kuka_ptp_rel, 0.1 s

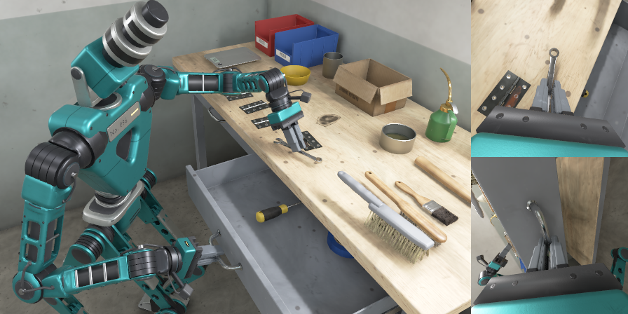R joints -13 24 0 127 -115 57 53, 398 -135 797, 57 71 -41, -30 -28 -91, 11. L joints 63 51 -47 108 68 -84 -160, 532 212 936, 49 -25 -84, -45 -89 0, 13. Torso joints 101. Camera 680 -776 1614, -27 76 -59, 95 32 -2

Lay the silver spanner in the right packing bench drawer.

R: GRIP(0.5)
L: PTP_REL {A1 1.41, A2 -0.40, A3 0.36, A4 -0.45, A5 0.79, A6 -1.35, A7 0.00}
L: GRIP(0.0)
